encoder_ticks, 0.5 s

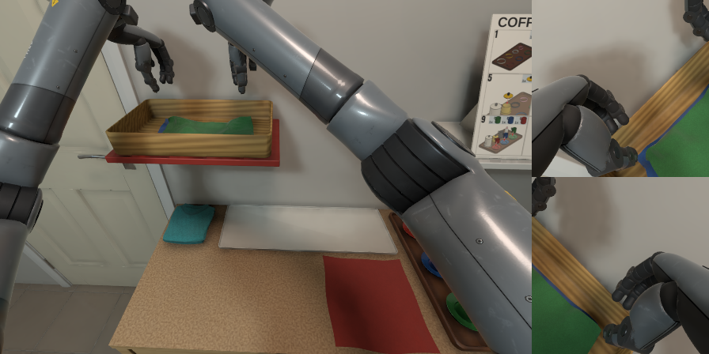R joints 100 9 -42 52 48 -84 39, 701 129 512, 10 3 -99, 95 28 11, 30, tips 17 24 123, 26 70 124, 6 70 125, -13 41 67. L joints 66 55 -15 84 59 -93 16, 687 323 513, 13 -2 -99, -98 15 -13, 30, tips 17 -24 124, 26 -70 125, 6 -70 125, -13 -40 66. Torso joints 666. Base. Head 6 38. Camera 139 10 673, 78 8 -62, 10 -99 0
3181,2154,1567,2636,2591,1096,2489,30,17,24,123,26,70,124,6,70,125,-13,41,67,2798,2678,1880,3008,2716,995,2226,30,17,-24,124,26,-70,125,6,-70,125,-13,-40,66,666,0,0,2048,2116,2481

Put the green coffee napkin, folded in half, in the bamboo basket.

3121,2140,1546,2651,2561,1133,2504,30,17,24,123,26,70,124,6,70,125,-13,41,67,2727,2666,1876,3030,2693,1044,2224,30,17,-23,124,26,-70,125,6,-71,125,-13,-40,66,666,0,0,2048,2116,2481
